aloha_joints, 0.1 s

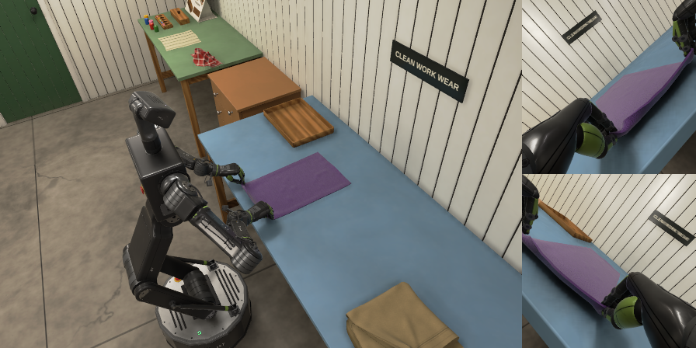R joints 41 56 -97 126 -34 -59 97, 392 -133 41, 45 14 -88, 84 26 47, 0, tips 14 41 124, 22 50 126, 3 49 125, -13 47 122, -28 49 110. L joints 7 50 -58 126 -31 -49 74, 387 132 37, 45 -12 -88, -84 26 -47, 0, tips 16 -39 123, 21 -51 126, 5 -40 121, -13 -47 122, -28 -49 109. Torso joints 461. Base. Camera -60 -1300 1419, 27 69 -67, 90 -43 -9
[0.114, 0.873, -1.005, 2.204, -0.541, -0.864, 1.284, 0.00, 0.016, -0.039, 0.123, 0.021, -0.051, 0.126, 0.005, -0.040, 0.121, -0.013, -0.047, 0.122, -0.028, -0.049, 0.109, 0.716, 0.973, -1.689, 2.202, -0.593, -1.036, 1.700, 0.00, 0.014, 0.041, 0.124, 0.022, 0.050, 0.126, 0.003, 0.049, 0.125, -0.013, 0.047, 0.122, -0.028, 0.049, 0.110, 0.461, 0.000, 0.000, 0.000]

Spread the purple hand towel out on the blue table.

[0.091, 0.861, -1.006, 2.171, -0.578, -0.841, 1.307, 0.00, 0.019, -0.065, 0.110, 0.019, -0.031, 0.116, 0.005, -0.039, 0.120, -0.013, -0.047, 0.122, -0.028, -0.049, 0.109, 0.711, 0.956, -1.720, 2.165, -0.632, -1.037, 1.738, 0.00, 0.019, 0.071, 0.108, 0.019, 0.031, 0.116, 0.005, 0.040, 0.120, -0.013, 0.047, 0.122, -0.028, 0.049, 0.110, 0.461, 0.000, 0.000, 0.000]
